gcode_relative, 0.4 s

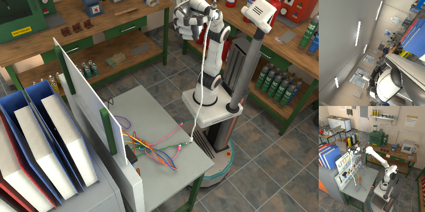R 422 403 1003, -22 94 25, 98 22 1, 0, tips 24 58 155, 26 77 156, 10 64 89, -15 61 80, -31 60 72. Base. Camera 831 953 1409, -26 -58 -77, -92 39 1

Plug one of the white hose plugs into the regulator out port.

G4 P0
